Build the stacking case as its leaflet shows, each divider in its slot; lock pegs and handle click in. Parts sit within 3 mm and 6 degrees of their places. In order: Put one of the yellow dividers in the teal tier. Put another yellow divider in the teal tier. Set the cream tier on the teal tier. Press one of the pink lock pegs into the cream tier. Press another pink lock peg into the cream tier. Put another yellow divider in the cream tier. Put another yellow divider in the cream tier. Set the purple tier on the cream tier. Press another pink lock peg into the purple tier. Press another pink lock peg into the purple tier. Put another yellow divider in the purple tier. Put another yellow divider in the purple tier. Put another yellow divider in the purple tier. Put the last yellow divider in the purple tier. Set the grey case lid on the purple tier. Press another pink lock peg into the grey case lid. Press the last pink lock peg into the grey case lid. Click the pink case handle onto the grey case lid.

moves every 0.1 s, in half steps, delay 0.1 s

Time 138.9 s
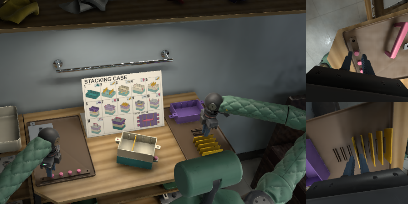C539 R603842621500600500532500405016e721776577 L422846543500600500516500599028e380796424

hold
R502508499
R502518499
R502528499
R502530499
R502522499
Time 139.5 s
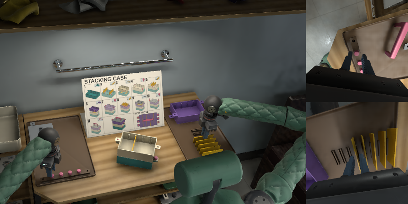C539 R603847621500600500533500405016e721778577 L422846543500600500516500599028e380796424

R502514499
hold
hold
R502498499500502500484
R502498499
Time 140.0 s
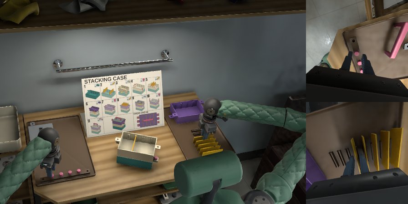C539 R603850621500600500532500405016e720779578 L422846543500600500516500599028e380796424

hold
hold
hold
hold
R501480497
R499460496500498500500e493482503
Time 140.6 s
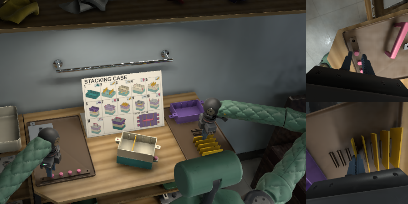C539 R603850622500600500532500405002e720779578 L422846543500600500516500599028e380796424

R481434490500492500500e482468509
R458416480500484500500e465460520
R429420465500472500500e443456535
R403436453500462500500e422452547
R388454448500458500500e405456555
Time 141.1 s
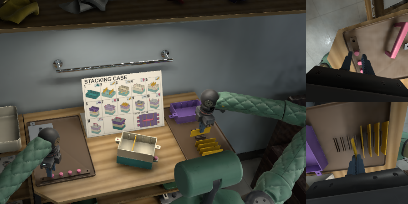C539 R594833617500600500543500410002e714770581 L422846543500600500516500599028e380796424

R386464447498456501500e399462555
R388468446498454501500e394468553
R390466446501456502500e390470548
R387468444501456502500e387472545
R387468444498456501500e381474541
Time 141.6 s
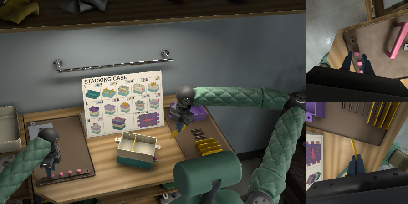C539 R562823603501600500576500436002e687759594 L422846543500600500516500599028e380796424

R388470446498456501500e379480535
R390474447501458502500e381484530
R403486453501462502500e390494525
R413500458499466503500e399504521
R442522471499476503500 L504496499
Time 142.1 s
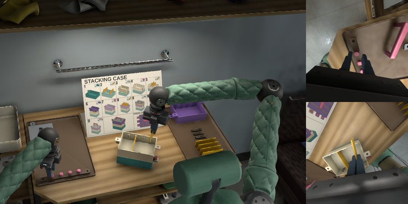C539 R531816589501600500596499472002e656752603 L422846543500600500516500599028e380796424

R464536479500484500500
R486532490
R497520497501498502500
R502508499
hold
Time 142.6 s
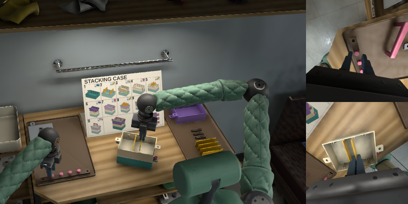C539 R521824584500600500599500484002e645755606 L422846543500600500516500599028e380796424

hold
hold
hold
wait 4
R501500497
R503502497
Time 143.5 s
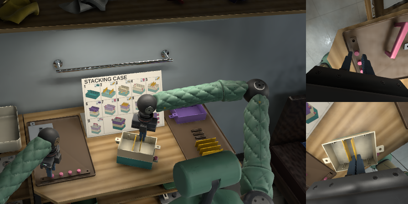C539 R521824585500600500599500484002e645756606 L422846543500600500516500599028e380796424

R504504499
R502504499
R502506499
R502506499
R504506499
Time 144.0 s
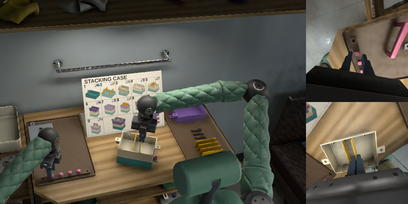C539 R521826584500600500599500484002e645757606 L422846543500600500516500599028e380796424

R504506499
R502506499
R501504497
hold
hold
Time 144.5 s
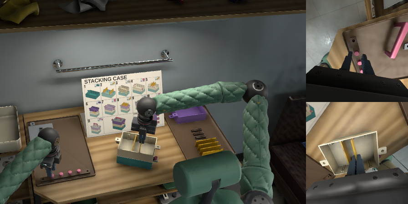C539 R521828584500600500599500484002e644758607 L422846543500600500516500599028e380796424

hold
R504508499
R504520499e489512506
R502530499e488514507
R502530499
R502522499
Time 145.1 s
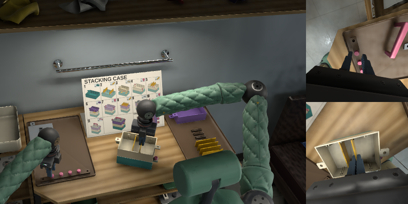C539 R521833584500600500599500484002e644759607 L422846543500600500516500599028e380796424

R502512499500500500514
hold
hold
hold
hold
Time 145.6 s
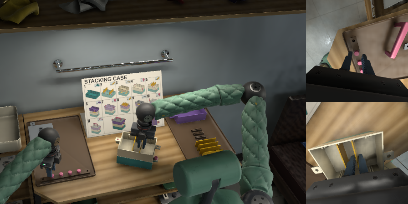C539 R521837584500600500599500485016e643761608 L422846543500600500516500599028e380796424

hold
R504482499
R504462500
R513434506500504500500
R527416515500510500500e529466485
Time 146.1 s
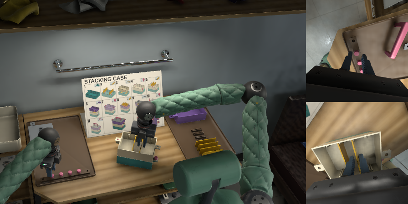C539 R521833585500600500599500484016e644760607 L422846543500600500516500599028e380796424

R557434538500522500500e559474482
R587462559500534500503e587496482
R602488572500540500500e598514482
R602504577500542500504e592520482
R597510581500542500500e585522481
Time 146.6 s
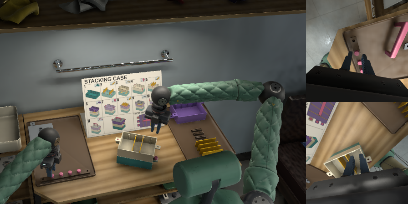C539 R538820597500600500592500461019e665755602 L422846543500600501516499599028e380796424

R593510582502540499500e576526482
R588510586502540499500e566524482
R586510591500538500500e556522483
R582508593500536500500e546526487
R582508597502538499503e538524488
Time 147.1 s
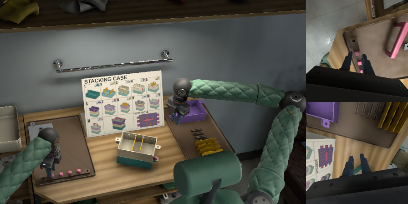C539 R563823621500600500571500429020e687761595 L422846543500600501516499599028e380796424

R579510601502536499500e529522491
R575512602500534500504e521518494
R565522593500532500500
R558534581502528499500
R544544560502522499500
